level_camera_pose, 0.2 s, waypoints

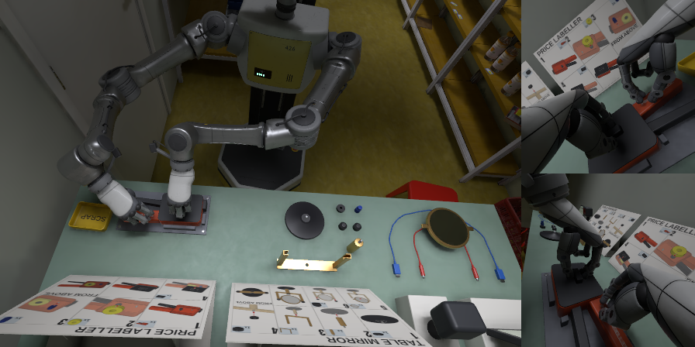R -283 851 345, 30 95 8, 63 -14 -77, 6, tips 17 39 134, 25 62 136, 6 62 135, -11 43 71. L -181 846 368, 0 100 0, 3 0 100, 15, tips 16 -35 134, 26 -67 135, 7 -65 136, -11 -43 72. Base. Camera 1731, 7 86 51, 100 -8 0
R429713336530595508563486423006t500500500i500500500m500500500r500500500 L455711342500600500503500600015t500500500i500500500m500500500r500500500 B500500500

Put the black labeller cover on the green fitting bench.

Rr500500499 L455711342500600500503500600000t501490497i499505499m500510498r500500498
